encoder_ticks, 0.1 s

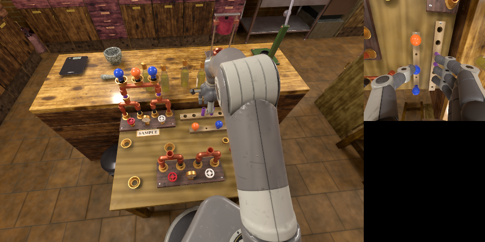R joints -49 44 -18 85 1 56 -26, 574 392 215, 6 4 -100, 79 61 7, 44, tips 0 -35 176, 30 33 178, 0 33 178, -30 32 178. Torso joints 844. Base. Head 32 55. Camera 0 195 922, 48 30 -82, 53 -85 0
1486,2554,1847,3018,2063,2691,1747,44,0,-35,176,30,33,178,0,33,178,-30,32,178,844,0,0,2048,2415,2677

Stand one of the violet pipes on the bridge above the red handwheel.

1512,2642,1858,2894,2059,2726,1741,44,0,-34,176,30,33,178,0,33,178,-30,32,178,844,0,0,2048,2414,2677
